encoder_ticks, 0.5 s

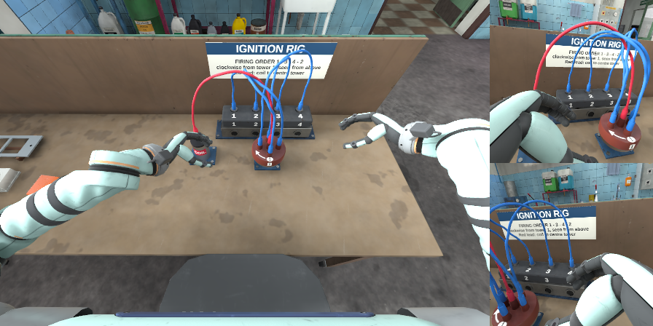R joints 6 50 9 126 90 -71 73, 436 -251 220, 11 76 -64, 99 -14 0, 53, tips 12 7 104, 18 72 105, 3 72 106. L joints 24 55 -32 141 48 -66 117, 398 92 195, 10 -76 -64, -99 -13 0, 53, tips 13 -6 105, 18 -72 106, 4 -72 105. Torso joints 273. Base. Head 0 52. Camera 115 0 587, 54 0 -84, 0 -100 0
2117,2618,2151,3487,3067,1237,2875,53,12,7,104,18,72,105,3,72,106,2325,2677,1679,3648,2591,1293,3374,53,13,-6,105,18,-72,106,4,-72,105,273,0,0,2048,2048,2636

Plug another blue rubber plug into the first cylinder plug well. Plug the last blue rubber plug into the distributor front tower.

done
